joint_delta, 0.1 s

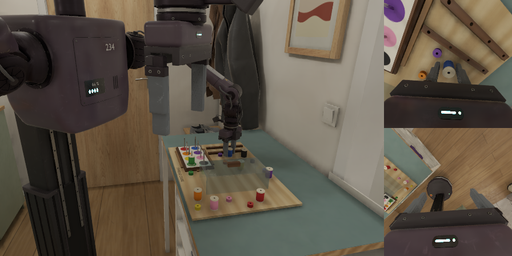R joints -31 146 51 99 -84 46 141, 465 -212 451, 0 0 -100, 0 -100 0, 110. L joints 74 86 -111 82 -53 4 63, 337 572 33, 0 0 -100, 42 91 0, 40. Torso joints 833. Base. Camera 623 -545 559, -37 87 -34, 92 40 1

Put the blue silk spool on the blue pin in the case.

R499501500499500500500500 L500498500497499502499460 B500500500
